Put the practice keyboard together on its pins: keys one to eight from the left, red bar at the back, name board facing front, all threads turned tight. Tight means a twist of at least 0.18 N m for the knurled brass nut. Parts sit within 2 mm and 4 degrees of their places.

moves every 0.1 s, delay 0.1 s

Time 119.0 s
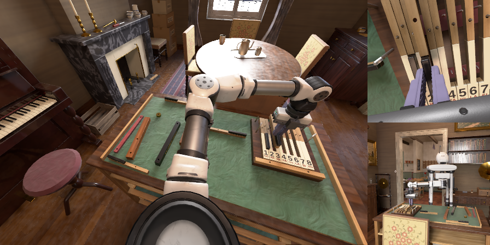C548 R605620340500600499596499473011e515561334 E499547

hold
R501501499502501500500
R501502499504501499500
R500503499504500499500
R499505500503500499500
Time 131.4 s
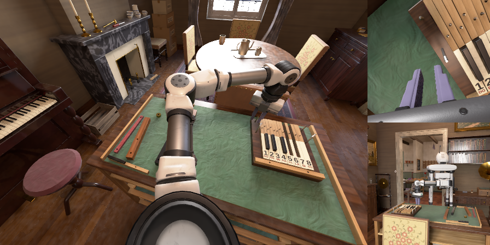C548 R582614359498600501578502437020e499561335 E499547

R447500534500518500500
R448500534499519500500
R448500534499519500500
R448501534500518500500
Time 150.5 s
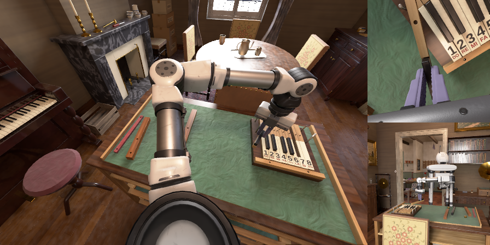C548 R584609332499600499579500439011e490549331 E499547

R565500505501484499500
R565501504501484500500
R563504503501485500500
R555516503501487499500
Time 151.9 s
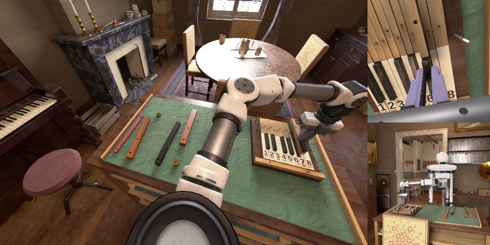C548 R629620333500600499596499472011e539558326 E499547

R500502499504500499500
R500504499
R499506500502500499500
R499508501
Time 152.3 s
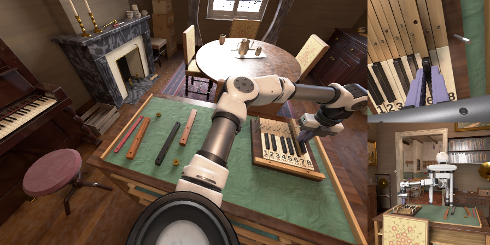C548 R629621333501600503596499472011e538557326 E499547

R500508500
R500507500499500500500
R500507500498500501500
R500508501497500501500
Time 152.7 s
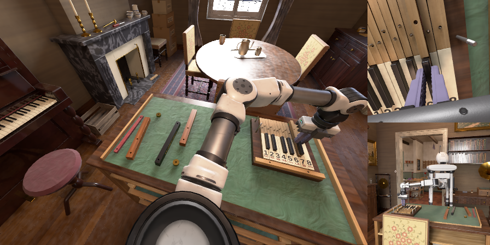C548 R628624333502600503596499472011e538559326 E499547

R501509500497500501500
R500508500
R500506500499500500500
R500503500
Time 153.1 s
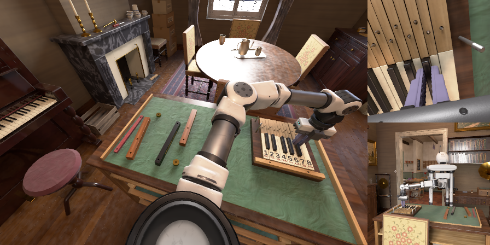C548 R629628333500600500596500472011e539562327 E499547

hold
hold
R500500500500500500510
R500500500500500500504
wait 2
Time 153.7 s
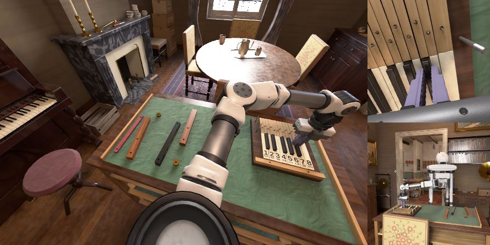C548 R629628333501600500596499472011e539562327 E499547

hold
hold
hold
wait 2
R500495500
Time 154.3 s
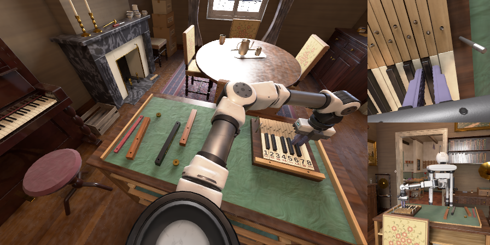C548 R629628333501600499596499472015e539562327 E499547

R500491501
R497490501
R493492502500500500524
R482495505
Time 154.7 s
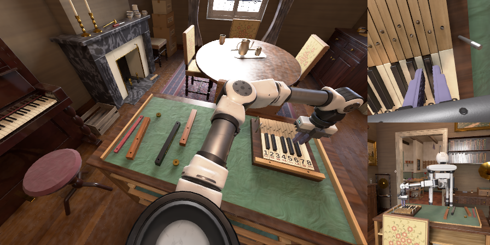C548 R628625334501600500596499472015e538561327 E499547

R469498509
R456500513
R447500516
R441500517
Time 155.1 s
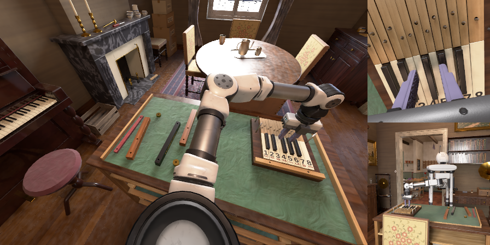C548 R613624338501600500596499472039e526558331 E499547

R440500517499500501500
R441500518
R441500518
R440500518
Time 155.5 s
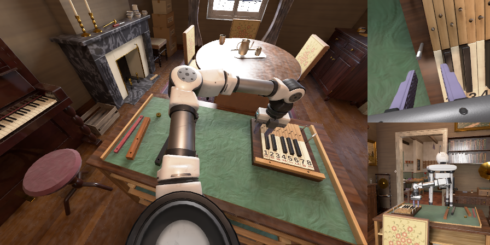C548 R588624346500600500596500472039e502555333 E499547

R440500517
R441500517
R441500518
R441500518e451503484
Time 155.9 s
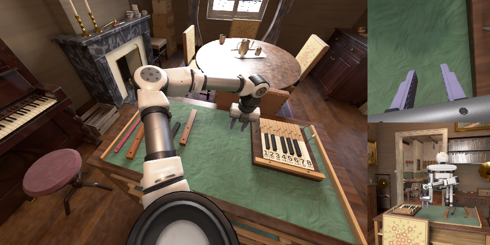C548 R562624353500600500596500472039e478553330 E499547

R440500518
R440500517
R441500517
R442500518
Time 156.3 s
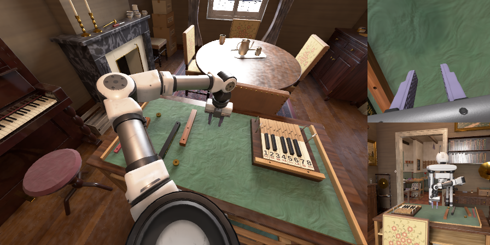C548 R536624361500600500596500472039e458554322 E499547

R444500517
R451500515
R461500512
R476501507
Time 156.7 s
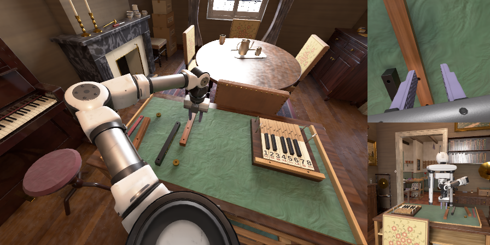C548 R514624368500600500596500472039e444555313 E499547

R488501504
R496501502
hold
hold
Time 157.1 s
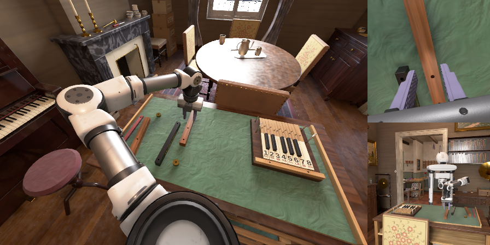C548 R509625369500600500596500472039e441556310 E499547

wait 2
R500505500
R501511500
R501516500500500499500
R500519500
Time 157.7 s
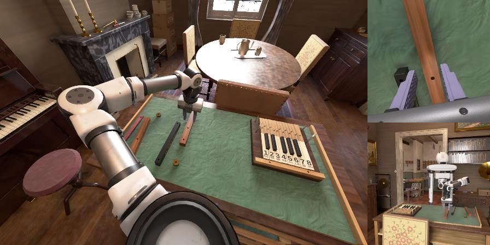C548 R509627369500600500596500472039e441557311 E499547

R500518500
R501514500
R500510500
R500506500
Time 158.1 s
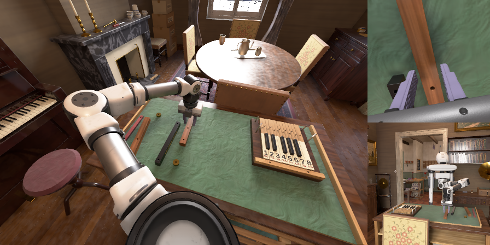C548 R509634369501600500596499472039e441560312 E499547

hold
hold
hold
R499500500500500500462
hold
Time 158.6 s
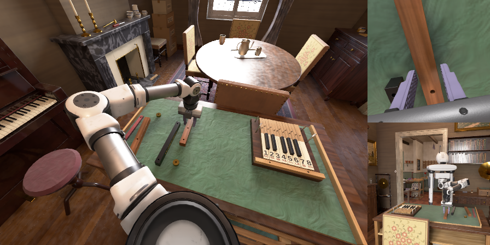C548 R509636369501600500596499472039e441561312 E499547

hold
hold
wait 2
R501495500
R501488500
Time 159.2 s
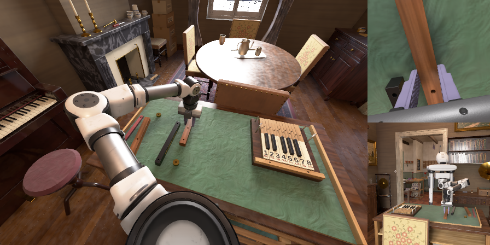C548 R509636369501600500596499472029e441561312 E499547

R503471500500503500500
R507451499500508500500
R514444496500516500500
R522452493500524500500
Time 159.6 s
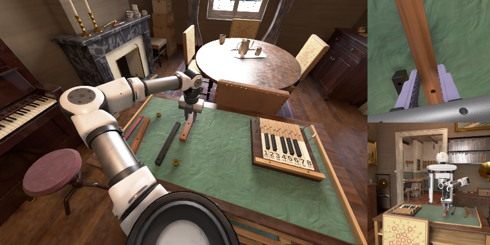C548 R510624369501600500594499467029e442555311 E499547

R528469492500531501500
R532486492500535500500
R533497491499536500500
R533500491500536500500
